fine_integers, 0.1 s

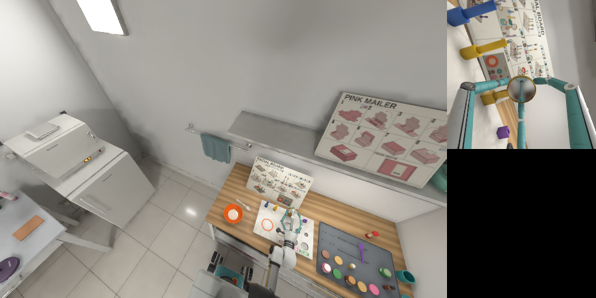R 569 -286 112, 100 -4 -1, -2 -71 70, 60, tips 0 -36 199, 31 18 199, -32 18 199. Base. Camera 51 23 1163, 62 25 -74, 36 -93 0
56887,-28606,11222,17700,6905,17328,6027,0,-3624,19887,3148,1834,19913,-3225,1800,19937,0,0,0

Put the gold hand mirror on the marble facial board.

56912,-28609,10792,17691,6917,17315,4538,0,-2389,19659,1703,795,19558,-1603,748,19537,1,-8,0
